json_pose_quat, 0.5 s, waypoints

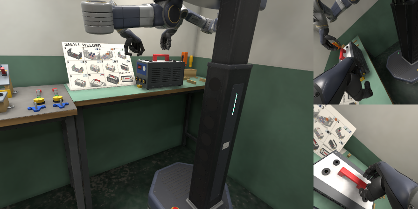R 414 -41 1079, -2 -1 -100, 100 4 -2, 34, tips 15 22 124, 21 71 125, 4 72 125, -12 72 121, -27 74 109. L 283 259 1031, 0 0 -100, 0 100 0, 16, tips 17 -25 106, 17 -69 107, 7 -43 74, -10 -41 66, -21 -39 60. Base. Camera -569 678 1104, 78 -53 -34, -55 -84 5
{"right": {"position": [0.414, -0.041, 1.079], "rotation": [0.004, -0.692, -0.722, 0.013], "gripper": 0.034, "thumb": [0.015, 0.022, 0.124], "index": [0.021, 0.071, 0.125], "middle": [0.004, 0.072, 0.125], "ring": [-0.012, 0.072, 0.121], "little": [-0.027, 0.074, 0.109]}, "left": {"position": [0.283, 0.259, 1.031], "rotation": [0.000, 0.000, -1.000, 0.000], "gripper": 0.016, "thumb": [0.017, -0.025, 0.106], "index": [0.017, -0.069, 0.107], "middle": [0.007, -0.043, 0.074], "ring": [-0.010, -0.041, 0.066], "little": [-0.021, -0.039, 0.060]}, "base": [0.000, 0.000, 0.000]}

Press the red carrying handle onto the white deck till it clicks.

{"right": {"position": [0.387, -0.115, 1.125], "rotation": [0.004, -0.692, -0.722, 0.015], "gripper": 0.035, "middle": [0.005, 0.071, 0.125]}, "left": {"position": [0.282, 0.257, 1.031], "rotation": [0.000, 0.000, -1.000, -0.001], "ring": [-0.010, -0.041, 0.065]}}
